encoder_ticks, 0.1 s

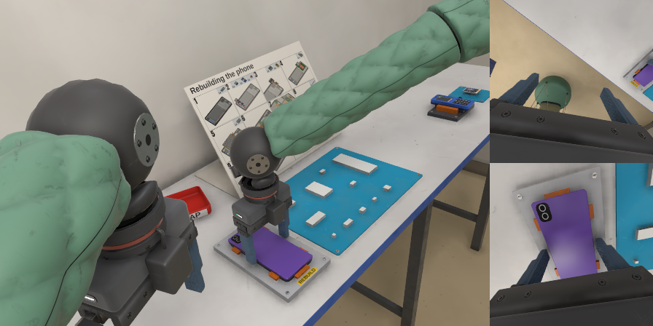R joints -43 131 27 100 117 -64 51, 773 -450 31, -1 0 -100, -38 -92 0, 83. L joints 109 17 -87 92 108 -98 77, 729 -108 243, 0 0 -100, 0 -100 0, 110. Torso joints 498. Camera 516 69 569, 41 -75 -51, -91 -40 -13
1557,3541,2359,3190,3377,1321,2633,83,3286,2244,1063,3095,3277,934,2920,110,498

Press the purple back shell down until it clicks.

1561,3541,2360,3188,3380,1316,2631,83,3286,2244,1063,3095,3277,934,2920,110,498
